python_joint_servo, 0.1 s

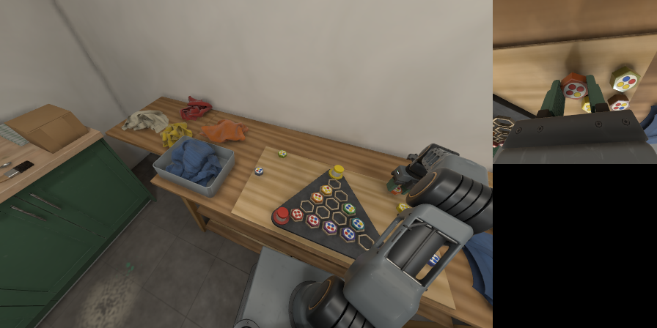R joints 26 49 66 0 65 -29, 579 -258 50, -1 0 -100, 5 -100 0, 38. Torso joints 511. Base. Camera 13 193 636, 60 23 -76, 36 -93 0
arm.servo_j([0.460, 0.863, 1.154, -0.005, 1.128, -0.506])
arm.gripper.move(0.038)
torso.move(0.511)
base.move(0.000, 0.000, 0.000)

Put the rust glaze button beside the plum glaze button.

arm.servo_j([0.413, 0.704, 1.385, -0.005, 1.057, -0.449])
arm.gripper.move(0.031)
